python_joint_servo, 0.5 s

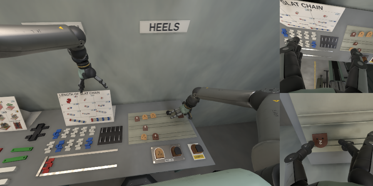R joints 84 56 -120 79 -48 0 26, 550 -445 869, 12 1 -99, 1 100 1, 62, tips 0 -41 145, 23 101 131, 0 39 146, -23 103 129. L joints 122 21 -128 72 -75 36 -134, 640 220 1197, 0 0 -100, 0 -100 0, 126, tips 0 76 145, 23 -74 147, 0 -74 147, -23 -74 147. Torso joints 863. Base. Camera 138 -13 1593, 71 -10 -69, -14 -99 0
right.servo_j([1.464, 0.980, -2.091, 1.386, -0.845, 0.001, 0.454])
right.gripper.move(0.062)
right.move_thumb(0.000, -0.041, 0.145)
right.move_index(0.023, 0.101, 0.131)
right.move_middle(0.000, 0.039, 0.146)
right.move_ring(-0.023, 0.103, 0.129)
left.servo_j([2.122, 0.363, -2.238, 1.252, -1.309, 0.622, -2.344])
left.gripper.move(0.126)
left.move_thumb(0.000, 0.076, 0.145)
left.move_index(0.023, -0.074, 0.147)
left.move_middle(0.000, -0.074, 0.147)
left.move_ring(-0.023, -0.074, 0.147)
torso.move(0.863)
base.move(0.000, 0.000, 0.000)

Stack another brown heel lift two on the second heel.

right.servo_j([1.441, 0.949, -2.089, 1.269, -0.813, 0.047, 0.398])
right.move_thumb(0.000, -0.040, 0.145)
right.move_index(0.023, 0.103, 0.129)
right.move_ring(-0.023, 0.102, 0.129)
left.servo_j([2.123, 0.363, -2.238, 1.253, -1.310, 0.622, -2.343])
